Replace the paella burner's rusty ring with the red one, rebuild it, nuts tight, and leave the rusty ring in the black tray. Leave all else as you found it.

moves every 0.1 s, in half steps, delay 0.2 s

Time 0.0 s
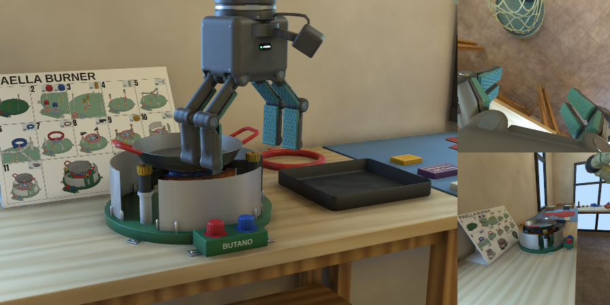C513 R507539422500600500428500430112e580478516

hold
B505500497
B517500489
B531499479
B544499470
B552498466
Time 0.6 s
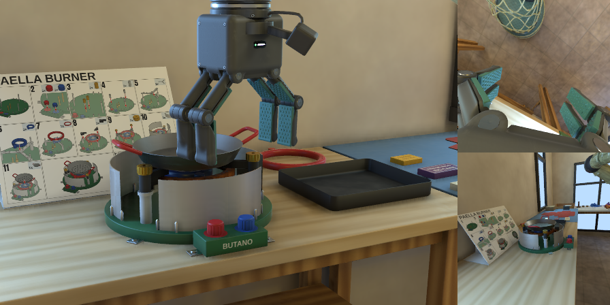C513 R503539431500600500426500433112e579478523

R499500502 B555498464
B552498467
B543499473
B530499481
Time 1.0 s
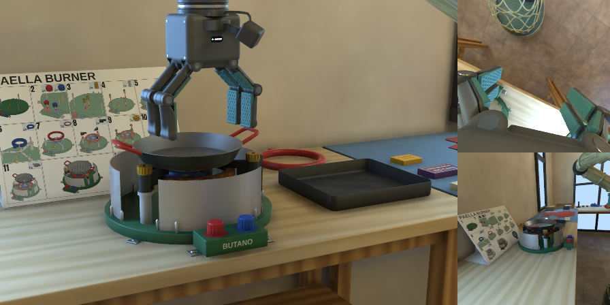C513 R494540459500600500420500440112e578478540

B514500491
hold
R502498492
hold
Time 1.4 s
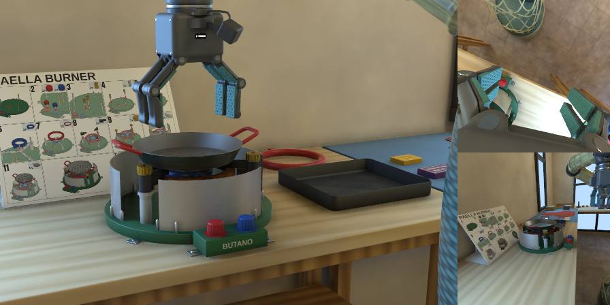C513 R490540473500600499417499444112e578478553

hold
hold
hold
hold
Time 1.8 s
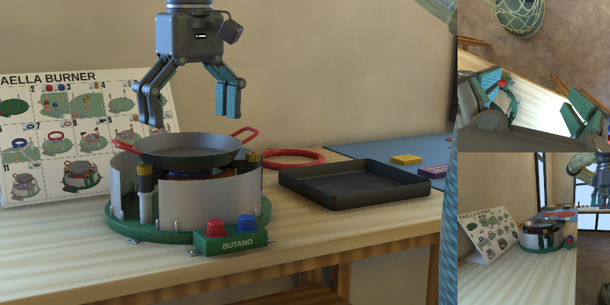C513 R490540473500600500418500443112e578478553

hold
R502500513501512503460
R506500526502526508460
R511498545505544516460
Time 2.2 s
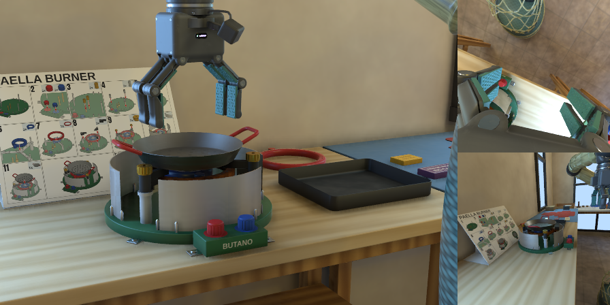C513 R490540473499600500416499446112e579478553

R513498562506558522460
R516498573507568525460
R516498578507572525460
R518498579507574525469
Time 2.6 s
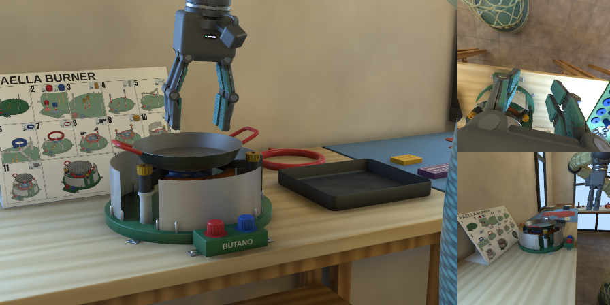C513 R493540486486599507402487484049e593470557

R518498579507576525500
R518498579509576525500
R516498578509576525500
R519498577509574525500
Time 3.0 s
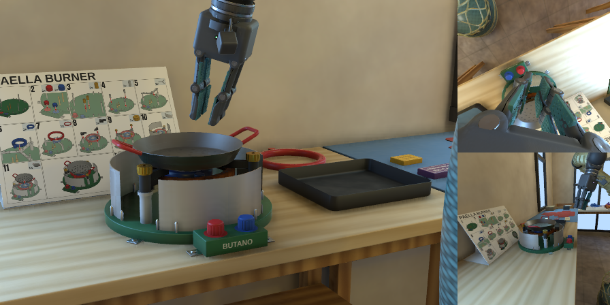C513 R496539503476594523412469537018e607459555

R517498576507572525500
R516500566506564522500
R512504553506550517500
R505522532504530509500
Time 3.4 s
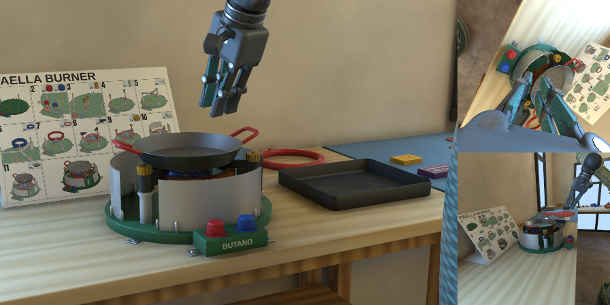C513 R500539518476589538445455570018e613452551

R497542521503514504500
R491558525
R486562529
R487552527
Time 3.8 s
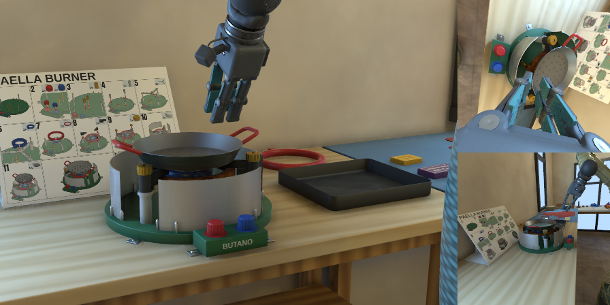C513 R500546525478587545463450578018e612450548

R490538517
R495518509
hold
hold
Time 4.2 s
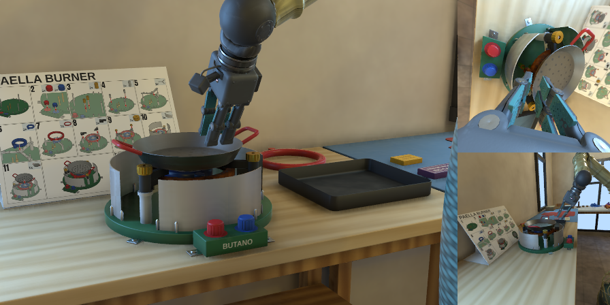C513 R498556530479587545462450578018e607455552

hold
hold
R496510507
R493520517
R490530526
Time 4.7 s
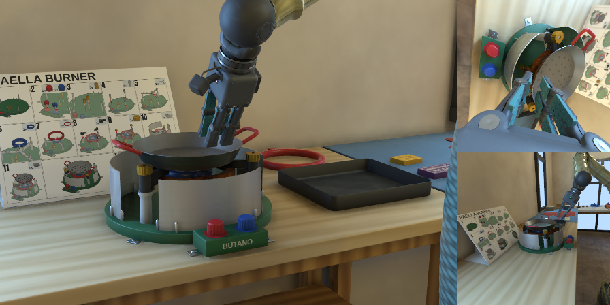C513 R498556530478587545462450578018e608455552

R489536528
R491540525
R491538520e486526517
R493532517
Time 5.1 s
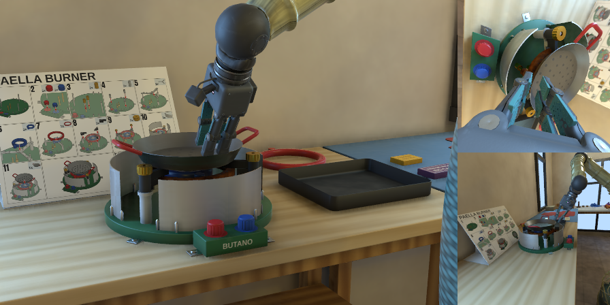C513 R496562535479587545462450578018e605459554

R493522512
R497512505
hold
hold
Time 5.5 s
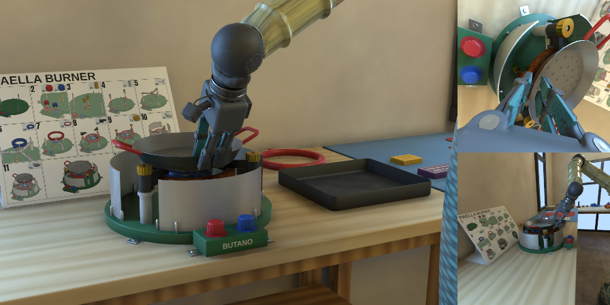C513 R494569539479587545462450578018e602463557

hold
hold
hold
R498498499
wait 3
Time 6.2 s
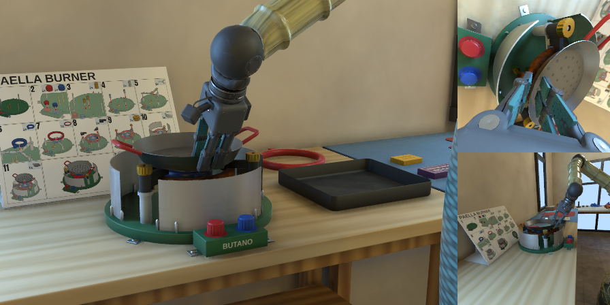C513 R494569539478586545462450578018e602463557

R500500500500502500482
hold
R500500500500500500500
hold
hold
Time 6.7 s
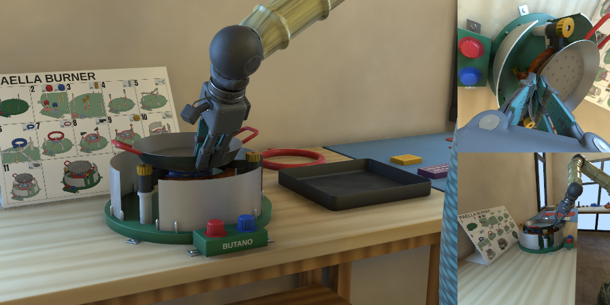C513 R494569539479587545463450578006e602463557

hold
R499494497
R499486497
R498472499
R500458500
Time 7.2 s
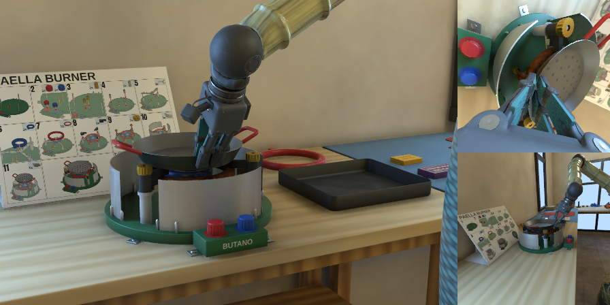C513 R494569539479587545463450578006e602463557

R495454497503498502500
R486456492503494502500
R466466488503488502500
R444482482503480502500
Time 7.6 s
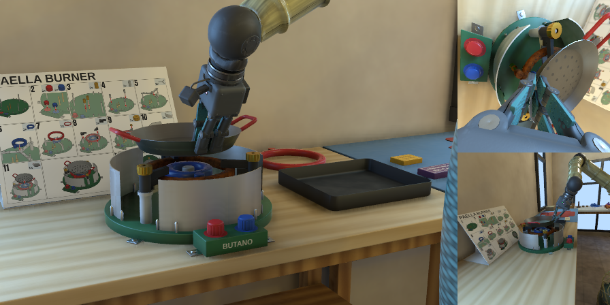C513 R493561538479587544461451578006e605461556

R422494475503472502500
R404498467503466502500
R396498464503464504500
R393500463503464504500
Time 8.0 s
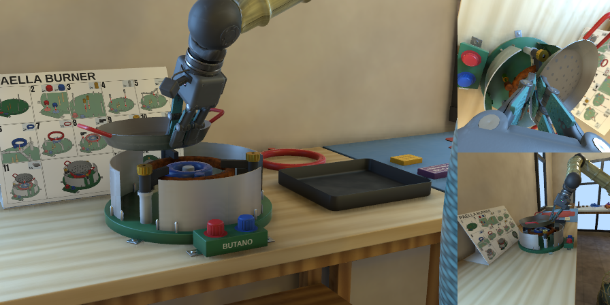C513 R479558534472587539448451570006e600463555

R393506463503462504500
R396520464503462504500
R404538467503466504500
R417560472503472504500
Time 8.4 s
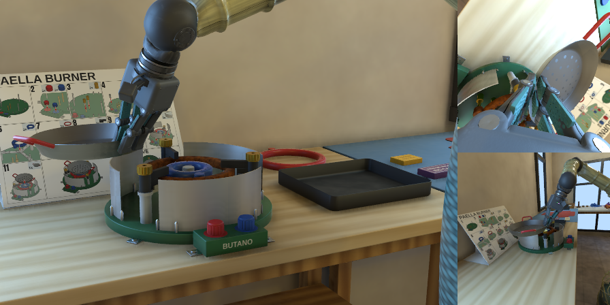C513 R454560526461588528428452551006e582475554

R437578478502478505500
R458588485502486505500
R477586492503492504500
R490578494503496504500
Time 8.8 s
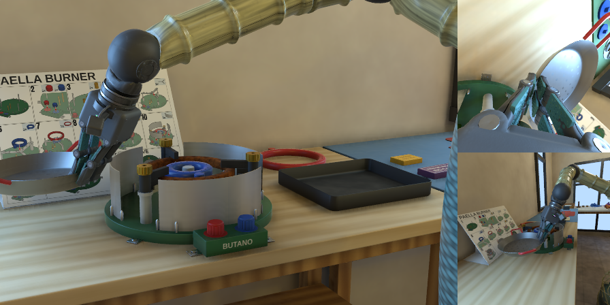C513 R440574521456588521421452538006e572486553

R497562496
R501542498
R503522499501500503500
hold
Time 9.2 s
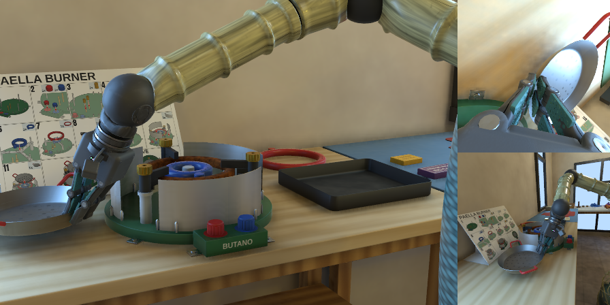C513 R437590520456587520420451536006e566495553

R501498498
hold
hold
R500496500502500505500
hold
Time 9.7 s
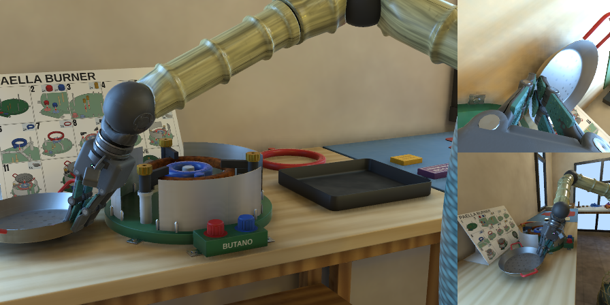C513 R438592520456587520420451536006e565497553

hold
R501496498503500504500
hold
hold
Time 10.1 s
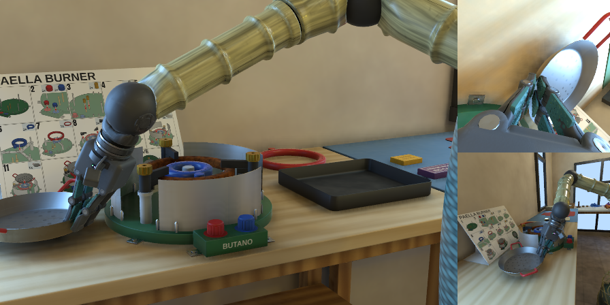C513 R438592520455587520421451536006e565496553

R500508500
R500520500
R500522500
R502514501
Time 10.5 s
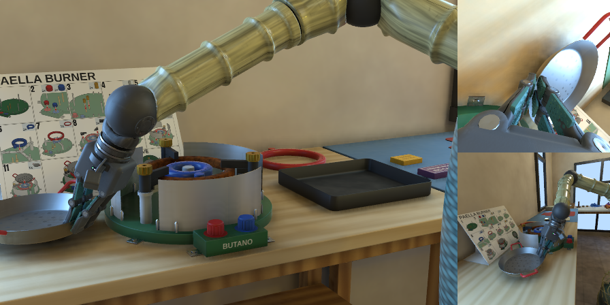C513 R438595520455587520421450536006e564497553

R502508501
R502506501
R500504500
hold
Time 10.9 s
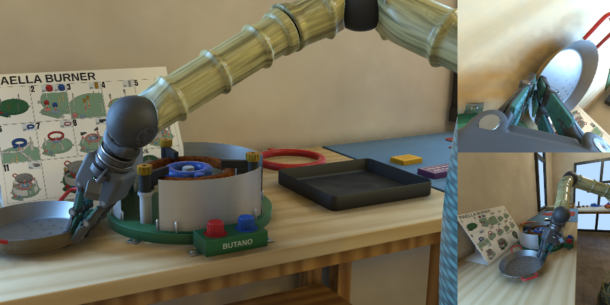C513 R438598520454586521421449535006e564499553

hold
hold
R500500500
hold
R501500498
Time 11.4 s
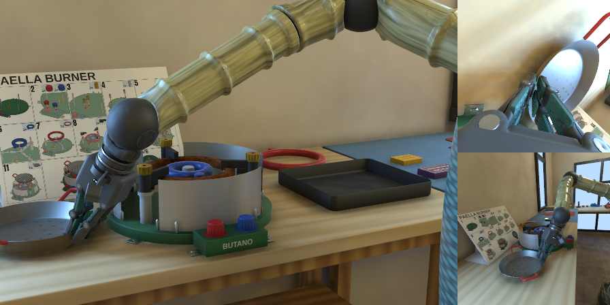C513 R438598520454586521422449535006e564499553

hold
hold
R500498500501500503500
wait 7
R500500500500500500512
hold
hold
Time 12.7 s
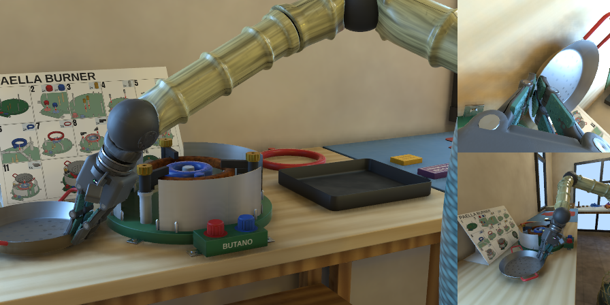C513 R438598520453586521422449535006e564499553

hold
R503496499
R510482494499500497500
R519462490
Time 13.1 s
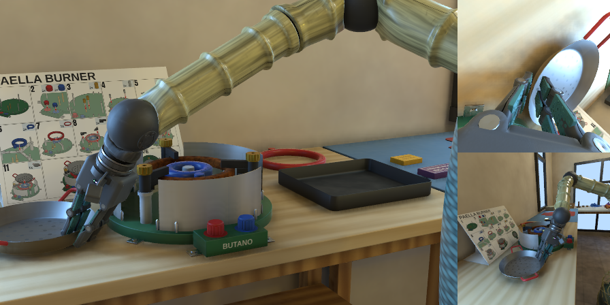C513 R438598520453586521422449535018e564499553

R527432488
R530406487
R522384489
R515380497497506498500
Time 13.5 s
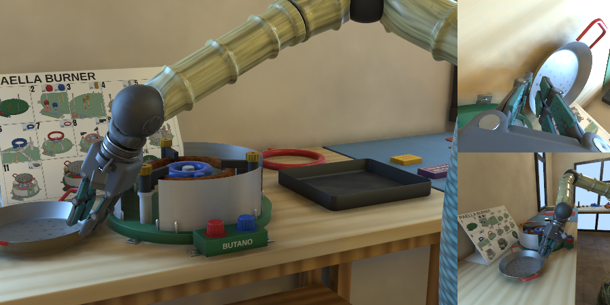C513 R442587518454586521421450536018e570490553

R517398510491522492500
R526426524483538486500
R536460534476554482500
R544486541471566479500
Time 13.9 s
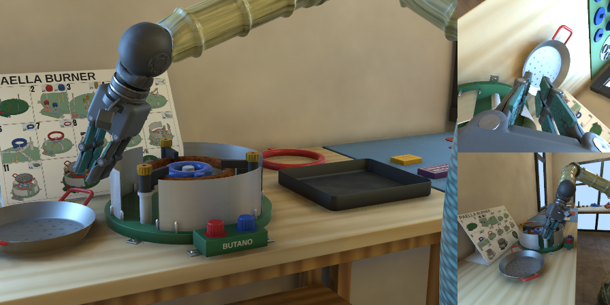C513 R447564519459589521424454546018e576480553

R546500544469572478500
R544502543470572476500
R544502541472568477500
R540502534474560481500
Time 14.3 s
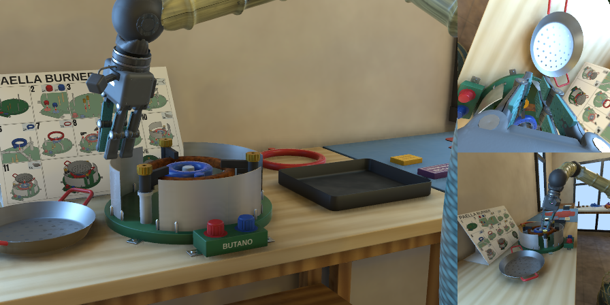C513 R455561526479596516446475581018e578480554

R529502526481546485500
R518500517487528490500
R508500507494514494500
hold
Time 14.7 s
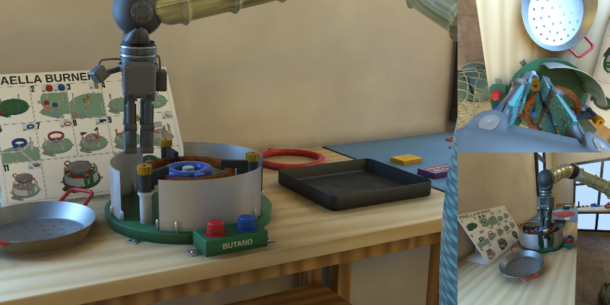C513 R463561534498600502486498599018e580484558

hold
hold
hold
hold
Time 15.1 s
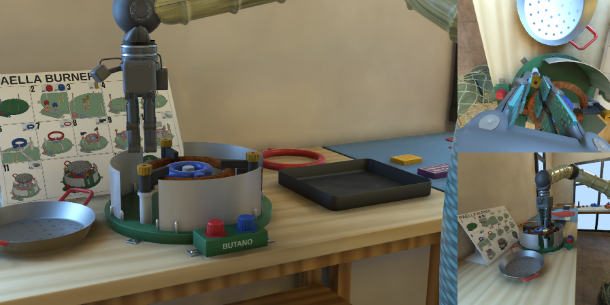C513 R464561535500600500490500600018e580484558

R500502500500500500524
R500510504
R501522507
R501534510
R501540507500502500500
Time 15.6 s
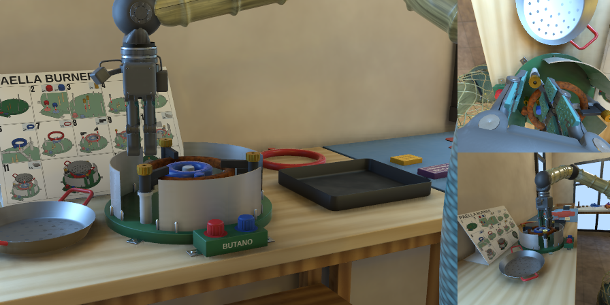C513 R464562535500600500490500600043e580484558

R501536503
R500524500
R500512500
hold
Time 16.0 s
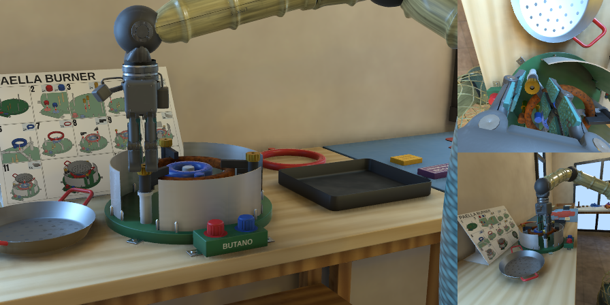C513 R464570537500600500491500600042e579488560

hold
hold
R501498498500500500460
R501498498500500500460
R500500500500500500460
